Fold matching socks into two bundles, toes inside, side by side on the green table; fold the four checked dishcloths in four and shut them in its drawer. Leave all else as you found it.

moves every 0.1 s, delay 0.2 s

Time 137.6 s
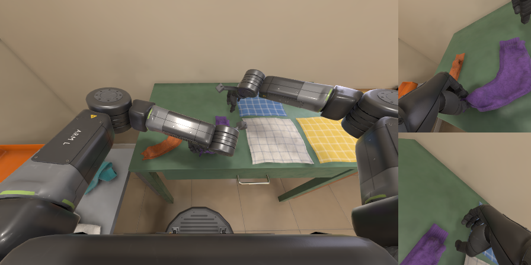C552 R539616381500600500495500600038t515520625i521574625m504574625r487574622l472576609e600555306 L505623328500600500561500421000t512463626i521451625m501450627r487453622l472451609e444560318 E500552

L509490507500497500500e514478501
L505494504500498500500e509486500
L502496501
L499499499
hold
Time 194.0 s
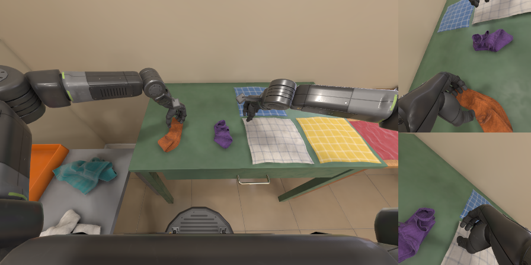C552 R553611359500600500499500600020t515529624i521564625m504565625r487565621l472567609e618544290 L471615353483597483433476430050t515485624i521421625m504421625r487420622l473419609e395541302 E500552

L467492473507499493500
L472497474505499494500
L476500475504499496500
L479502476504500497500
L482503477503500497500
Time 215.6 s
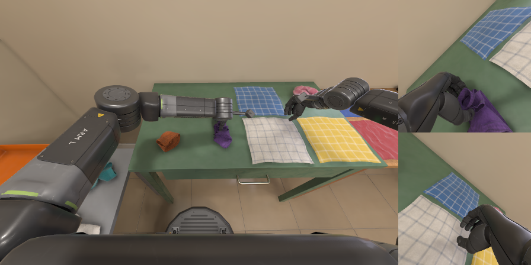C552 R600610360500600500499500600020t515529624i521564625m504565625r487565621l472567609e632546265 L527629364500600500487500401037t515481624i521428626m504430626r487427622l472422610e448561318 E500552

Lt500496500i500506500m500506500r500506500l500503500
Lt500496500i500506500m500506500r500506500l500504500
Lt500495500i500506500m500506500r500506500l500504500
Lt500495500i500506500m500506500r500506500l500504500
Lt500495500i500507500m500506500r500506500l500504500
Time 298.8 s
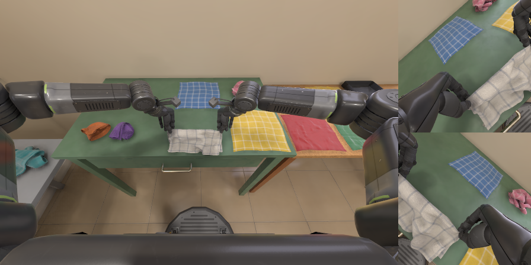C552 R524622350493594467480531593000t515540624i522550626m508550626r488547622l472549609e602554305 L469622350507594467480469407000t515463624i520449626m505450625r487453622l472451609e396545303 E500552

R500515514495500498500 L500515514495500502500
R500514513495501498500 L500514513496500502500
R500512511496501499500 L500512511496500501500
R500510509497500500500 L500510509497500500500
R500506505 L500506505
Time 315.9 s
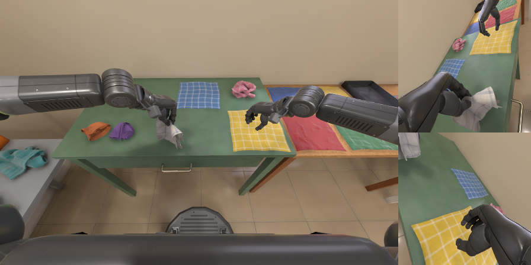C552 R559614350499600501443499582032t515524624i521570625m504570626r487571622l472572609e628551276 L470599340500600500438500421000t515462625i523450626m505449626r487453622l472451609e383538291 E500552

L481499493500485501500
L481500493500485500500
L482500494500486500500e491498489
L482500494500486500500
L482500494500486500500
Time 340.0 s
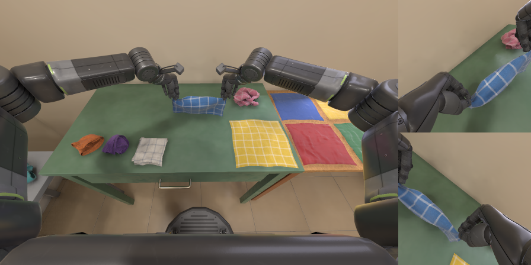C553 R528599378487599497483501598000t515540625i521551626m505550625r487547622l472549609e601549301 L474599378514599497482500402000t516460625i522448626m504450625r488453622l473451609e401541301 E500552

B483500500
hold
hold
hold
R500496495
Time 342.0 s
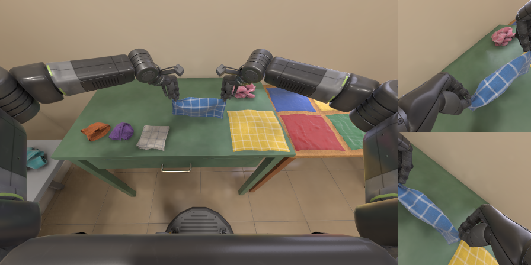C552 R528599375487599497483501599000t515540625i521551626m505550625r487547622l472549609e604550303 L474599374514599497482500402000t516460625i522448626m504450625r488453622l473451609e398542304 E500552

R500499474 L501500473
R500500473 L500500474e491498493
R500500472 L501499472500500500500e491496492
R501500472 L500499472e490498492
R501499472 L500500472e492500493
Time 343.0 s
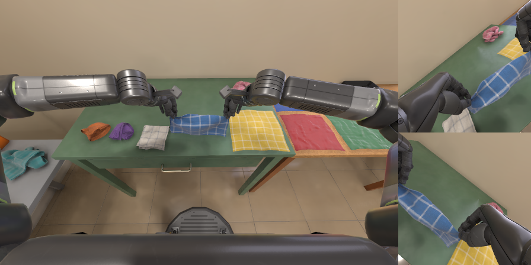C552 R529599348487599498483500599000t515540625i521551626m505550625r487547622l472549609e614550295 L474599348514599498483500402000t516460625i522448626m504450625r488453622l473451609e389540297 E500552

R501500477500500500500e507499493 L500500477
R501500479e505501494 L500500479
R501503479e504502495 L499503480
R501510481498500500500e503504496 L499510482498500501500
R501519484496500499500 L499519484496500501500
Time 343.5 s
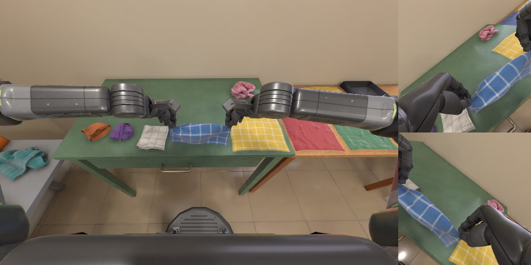C552 R529600337487599498482500598000t515540625i521551626m505550625r487547622l472549609e617550292 L474600337514599498483500401000t516460625i522448626m504450625r488453622l473451609e386541295 E500552

R500522494494500499500 L500522493494500501500
R499521505494500499500 L500522504493500501500
R499519516493500499500 L500519517493500501500
R500517523492500499500 L500517524492500501500
R500515526491500498500 L500515526492500501500
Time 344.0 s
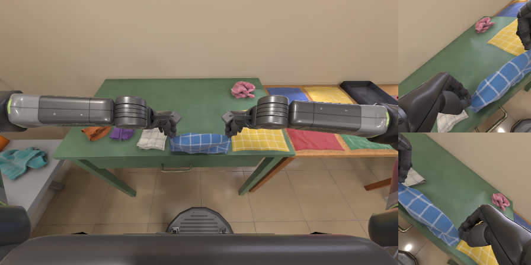C552 R529610334488599490482508598000t515541625i521551626m505550625r487547622l472549609e615554294 L474610334512599489483491402000t516460625i522448626m504450625r488453622l473451609e388545297 E500552

R500515525491500498500 L500515525491500502500
R499515522492500499500 L500515522492500502500
R500516520492500499500e486502512 L500516520492500502500
R500517518492500498500 L500517517492500501500
R500516517493500498500 L500516516493500501500
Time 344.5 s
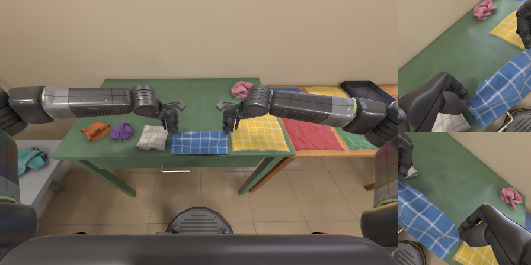C552 R529618346490596474483524595000t515541625i522551626m505551625r487547622l472549609e608556300 L473618346509596474483476404000t516460625i522448626m504450625r488453622l473451609e395548303 E500552

R500516515493500499500 L500516516493500501500e516505511
R500515514494500499500 L500515515494500501500
R500514513495500499500 L500514514495500501500
R500513513496500499500 L500513512495500501500
R500512511496501499500 L500512511496500501500
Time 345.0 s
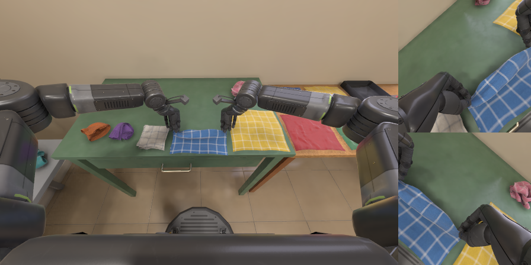C552 R529627354493592462483537591000t515541624i522551626m505551625r487547622l472549609e600559305 L473626354508592462484463408000t516460625i522449626m504450625r488453622l473451609e403551308 E500552

R499511510497500499500 L499511509497500501500
R500506506498500499500 L499506506
L500502501
hold
hold
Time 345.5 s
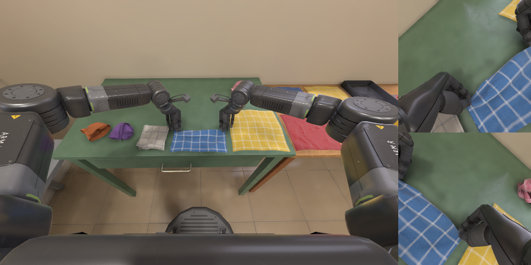C552 R529632359494590456484543589000t515541624i522551626m505551625r487547622l472549609e596562307 L473632358507590457484458411000t516460625i522449626m504450625r488453622l473451609e407554310 E500552

R500499499
hold
hold
R499499501t503526487i498484493m500494496r500502500l500501500 L500499502t502472487i498515494m501507497r500498500l499499501
R499500503t502512494i499495497m499501498r500507500l499506500 L500499504499499500500t500486494i499504497m500499499r499493500l498493501
R499500506t501495499i501508500m499509500r500513500l499513501 L500500506t499503499i500490501m500490500r499483502l499490501
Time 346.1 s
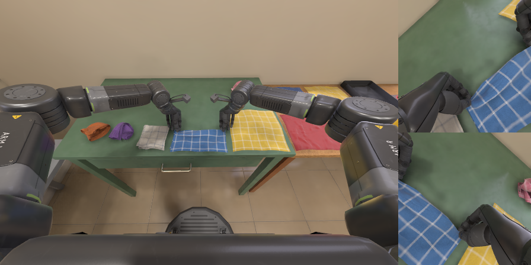C552 R529632359494590456484542589000t514542624i521552626m505551625r487547622l472549609e596562308 L473632359507590457484458411000t516460625i522449626m504450625r488453622l472450609e407554310 E500552

R499500507t502489500i502511500m500511500l500513500 L500500507t498512500i500488500m500487500r500489500l500488500
R499499507501500501500t502487501i500513500m500511501r500507499 L500499508t498516501i500490500m500489500r501493499
R499498507t500491501i500506499m500505500r500506500l501506499 L501498508t499510501m500495500r501496499l501494499
R500498508t500497500 L501498508t500503501i500498500
R499497508i500499500 L500498508m500501500r500498500l501498500
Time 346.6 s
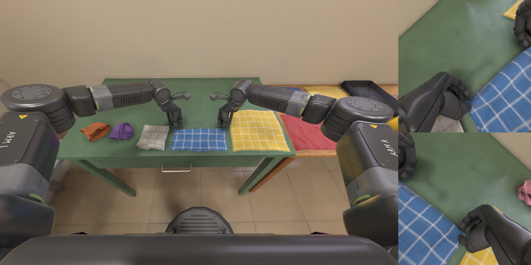C552 R529632363493590457484542589019t515530624i521565625m504564625r487561621l472564609e593562309 L474632363507589456485457411019t514470624i521437626m504436625r488438621l472436609e410555311 E500552

R499497507t500501500 L500497507
R500497507e493496504 L500497507t500499500
R501497507 L500497506
R500497505 L500498505
R500498502
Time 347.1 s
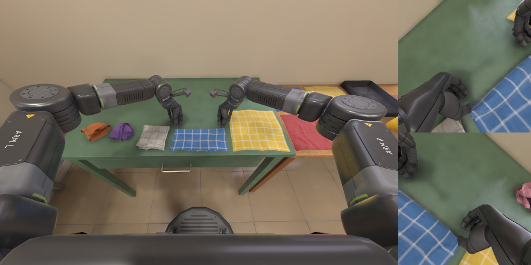C552 R529632367493590457484542589018t515530624i521564625m504564625r487564622l472566609e591562310 L474632367507590456485457411018t515470625i521436626m504437625r488436621l473434609e412556312 E500552

L500498500
hold
hold
R500499499
R500497500501500499500t500493500i500506500m500506500r500506500l500506500 L501497499502502501500t500505500i500496500m500495500r500495500l500495500
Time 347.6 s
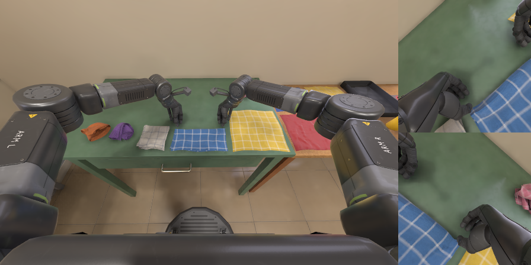C552 R529631368493590457484542589018t515531624i521564625m504564625r487564622l472566609e590562311 L474631368507590456485457411018t515470625i521436626m504437625r488436621l473434609e413556312 E500552

R501492500504498499500t500492500i500508500m500508500r500508500l500508500 L501492499505504501500t500510500i500490500m500489500r500490500l500490500
R502488500507497499500i500506500 L501488499507506501500t500515500i500485500m500487500r500486500l500486500
R504486499508497499500 L501486499508507501500m500489500r500489500l500489500
R504486498508496498500 L503486498509509501500
R505486498508496498500 L503486497509510501500e494489498
R506487498508495499500 L503487497509511501500
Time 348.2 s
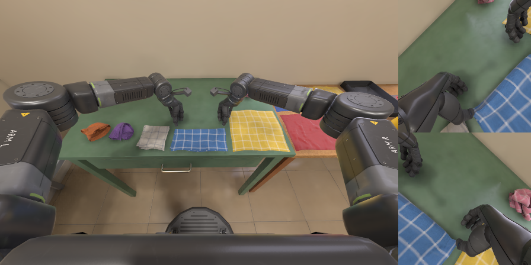C552 R530627368496594465481534592033t515523624i521571626m504571625r487572622l472574609e594559309 L474627368502594465477466409047t515484625i521421626m504422625r488422621l473420610e410553311 E500552

R509487496508495499500 L504488497508512500500
R512487494508494499500 L507489494508513498500
R516487492508494499500 L509489491509513497500
R520488491508494500500 L511490488509514497500
R524487489509493501500 L513490485508515497500
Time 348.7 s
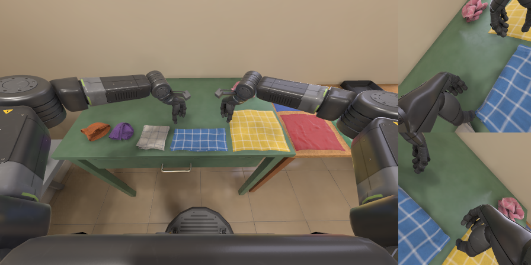C552 R534621367501598479473521594033t515523624i521571626m504572625r487572622l472574609e602555304 L476621367497598480458480411050t515486625i521421626m504421625r488421621l473419610e405549309 E500552

R526488487509493501500e530493475 L515491483508515497500
R528489486508493501500 L516492482507516497500
R527490486507493502500 L516493482506517497500
R526491487506493502500 L516494482505517497500e497498498
R523493487504494501500 L516495483504517498500
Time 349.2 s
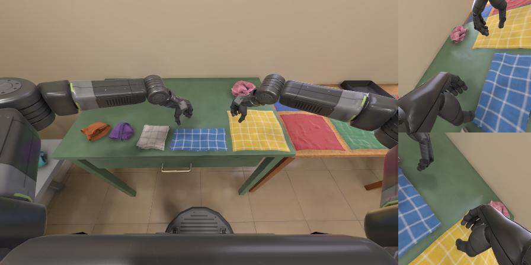C552 R549615362501600495461505592033t515523624i521571626m504572625r487572622l472574609e617553291 L485617360498600496433496426050t515486625i521421626m504421625r488421621l473419610e401549307 E500552

R519495489502494501500 L514496486503516499500
R515498490501495500500 L512499487502516500500
R512499491501495500500 L511501489501516500500
R509499492500496500500 L510503490500516500500
R509499492500496500500 L509505491500516500500
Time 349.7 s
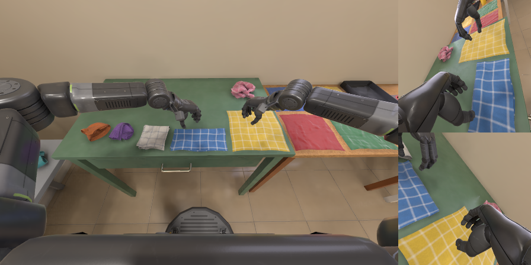C552 R558614357500600500451500587033t515523624i521571626m504572625r487572622l472574609e625553281 L492616353499600501414500449050t515486625i521421626m504421625r488421621l473419610e402550308 E500552

R508499492500497500500 L509507491500516500500
R507499492500497500500 L508509492500515500500
R505499493500497500500 L507510493500515500500
R505500493500497500500 L506511493500515499500
R503500493500497500500 L506511494500514499500
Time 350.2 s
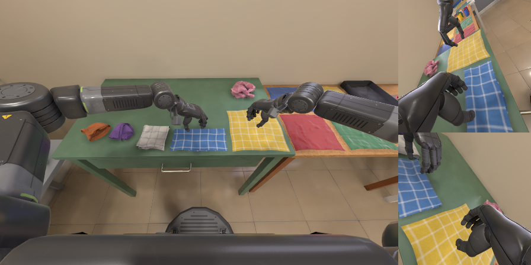C552 R562614354500600500447500585033t515523624i521571626m504572625r487572622l472574609e628553276 L496620350499600501404500471050t515486625i521421626m504421625r488421621l473419610e406555310 E500552

R503501494 L505512494500513500500
R502501495500499500500 L505511495500512500500e509510503
R501501495500499500500 L504511495499511500500e509509503
R499500496 L503508496499508500500
R499499497 L501504498
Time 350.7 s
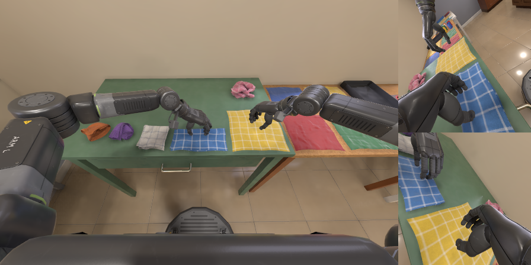C552 R564615351500600500444500583033t515523624i521571626m504572625r487572622l472574609e629553274 L500626347500600501400500494050t515486625i521421626m504421625r488421621l473419610e410561311 E500552

hold
hold
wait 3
L498499499
hold
hold
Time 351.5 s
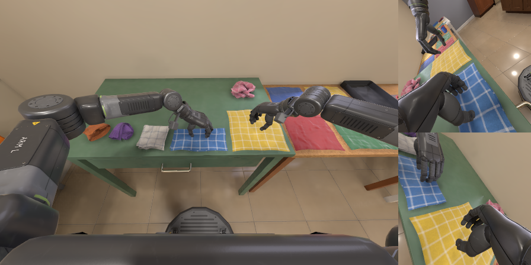C552 R564615351500600500443500582033t515523624i521571626m504572625r487572622l472574609e629553273 L500628346500600500400500499050t515486625i521421626m504421625r488421621l473419610e411562311 E500552

hold
R499499499 L499500499
L499506500
L499513501
L499517500
L499515499
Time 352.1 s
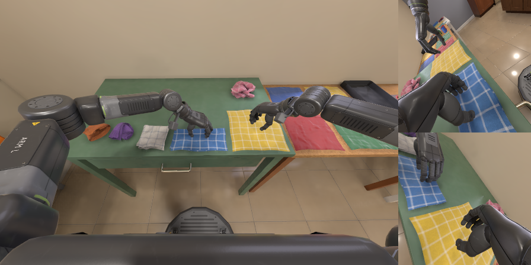C552 R564615351500600500443500582033t515523624i521571626m504572625r487572622l472574609e629553273 L500631347500600500400500499050t515486625i521421626m504421625r488421621l473419610e411564311 E500552

L499510499
L498506499
hold
L498505499i499499500
L498504499
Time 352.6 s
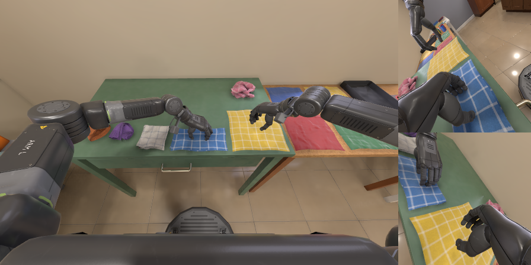C552 R564615351500600500443500582033t515523624i521571626m504572625r487572622l472574609e629553274 L500634347500600500400500499050t515486625i521421625m504421625r488421621l473419610e412566311 E500552

Lt501499500
L498503500m500499501
Lt501498499
hold
L498503499i500499500m500498500
hold
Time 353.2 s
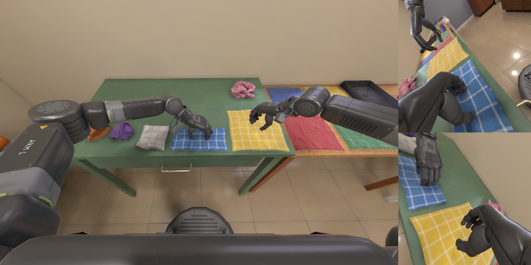C552 R564615351500600500443500582033t515523624i521571626m504572625r487572622l472574609e629553274 L500634347500600500400500499049t515485624i521421625m504422625r488421621l473419610e412566311 E500552

Lt500495500i500505500m500504500r500505500l500504500
L498503499i500505500
Lr500505500
Lt500497500i500505500m500505500r500505500l500504500
Lt500497500i500505500r500505500
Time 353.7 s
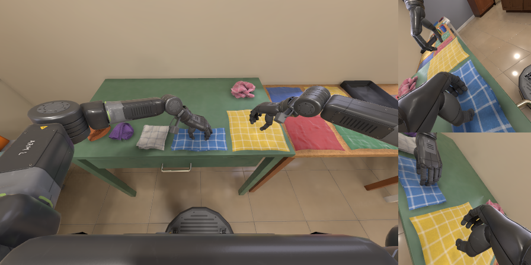C552 R564615351500600500443500582033t515523624i521571626m504572625r487572622l472574609e629553273 L500634347501600500400501499042t515482624i521424625m504425625r488426621l473423610e412566311 E500552

Lt500496500i500505500m500505500r500505500l500504500
Li500505500m500504500r500505500l500504500
Lt500496500i500505500m500504500r500505500l500504500
Li500505500m500504500r500505500l500504500
Lt500496500i500505500m500504500r500505500l500505500
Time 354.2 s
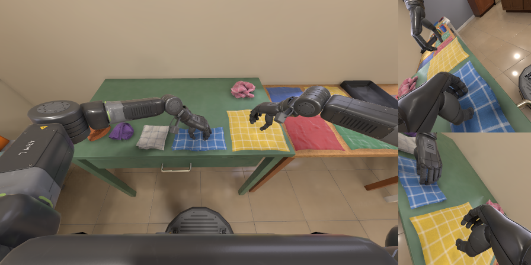C552 R564615351500600500443500582033t515523624i521571626m504572625r487572622l472574609e629553274 L500634347501600500400501499033t515478624i521430625m504431625r488434621l472429610e412566311 E500552

Lt500496500i500505500m500504500r500505500l500505500
Lt500496500i500506500m500505500r500505500l500506500
Lt500496500i500506500m500505500r500505500l500506500
Lt500496500i500506500m500505500r500505500l500506500
Lt500495500i500506499m500505500r500505500l500506500
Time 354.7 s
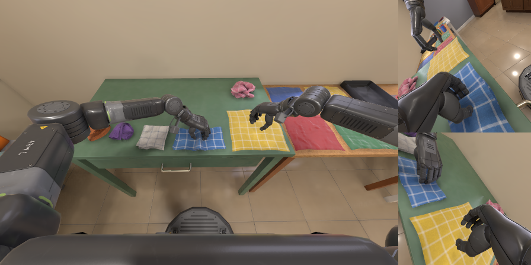C552 R564615351500600500443500582033t515523624i521571626m504572625r487572622l472574609e629553274 L500634347501600500400501499023t515474624i521435626m504438625r488441622l472437610e412566311 E500552

Lt500495500i500507499m500505500r500505500l500506500
Lt500495500i500506500m500505500r500505500l501506500
Lt500495500m500505500r500505500l501506500
Lt500494500i500505500m500505500r500505500l500506499
Lt500494500i500506500m500505500r500504500
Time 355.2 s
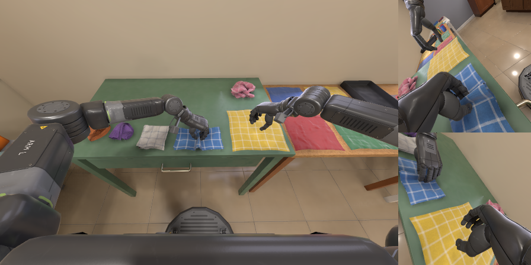C552 R564615351500600500443500582033t515523624i521571626m504572625r487572622l472574609e629553274 L500634347501600500400501499008t515468624i521444626m504446625r488450622l473447610e412566311 E500552

L497503499t500494500i500506500m500505500
Lt500493500i500506499m500505500
Lt500495499m500503499
Lt502485495i499509497m501505498
Lt503473490i498515494m501508496
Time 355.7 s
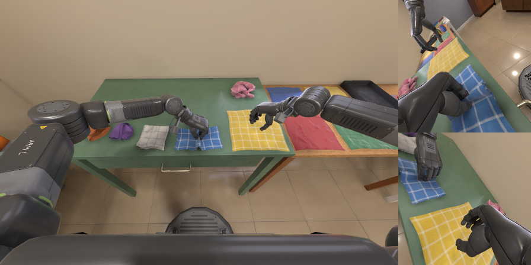C552 R564615351500600500443500582033t515523624i521571626m504572625r487572622l472574609e629553274 L500634347500600500400500499001t515465626i521449626m504450626r488453622l472450609e412566311 E500552

L497503499t504465484i498519491m501510495
hold
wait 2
Lt504467485
hold
L498503499500500500500
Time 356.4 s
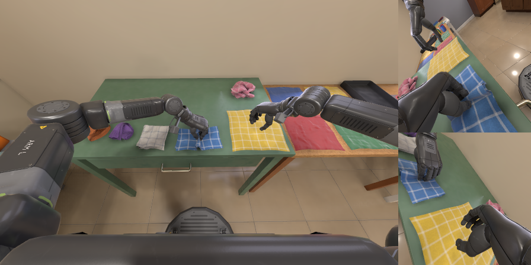C552 R564615351500600500443500582033t515523624i521571626m504572625r487572622l472574609e629553274 L500634347501600500400501499000t515464625i521449626m504450626r488453622l472450609e412566311 E500552

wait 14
L498498499
L497492499
L498485499
L498480499
R499498498500499499500 L499479498
L499479499
